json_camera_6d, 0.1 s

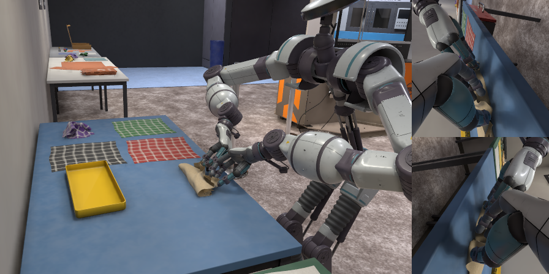R 3 102 1386, -70 71 -8, 36 27 -89, 31, tips 21 32 154, 30 84 155, 6 83 154. L 47 146 1261, -73 68 -2, 37 38 -85, 31, tips 22 -32 153, 30 -84 155, 6 -84 155. Base. Camera 1433, 4 -94 -33
{"right": {"position": [0.003, 0.102, 1.386], "rotation": [0.609, 0.657, 0.445, 0.365, 0.266, -0.892], "gripper": 0.031, "thumb": [0.021, 0.032, 0.154], "index": [0.030, 0.084, 0.155], "middle": [0.006, 0.083, 0.154]}, "left": {"position": [0.047, 0.146, 1.261], "rotation": [0.572, 0.630, 0.526, 0.369, 0.375, -0.851], "gripper": 0.031, "thumb": [0.022, -0.032, 0.153], "index": [0.030, -0.084, 0.155], "middle": [0.006, -0.084, 0.155]}, "base": [0.000, 0.000, 0.000]}

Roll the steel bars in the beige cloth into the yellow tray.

{"right": {"position": [0.002, 0.097, 1.385], "rotation": [0.620, 0.650, 0.440, 0.356, 0.267, -0.896], "gripper": 0.031, "thumb": [0.021, 0.031, 0.154], "index": [0.030, 0.084, 0.155], "middle": [0.006, 0.085, 0.154]}, "left": {"position": [0.047, 0.141, 1.258], "rotation": [0.578, 0.620, 0.531, 0.377, 0.374, -0.847], "gripper": 0.032, "thumb": [0.022, -0.031, 0.153], "index": [0.030, -0.085, 0.155], "middle": [0.006, -0.085, 0.155]}, "base": [0.000, 0.000, 0.000]}
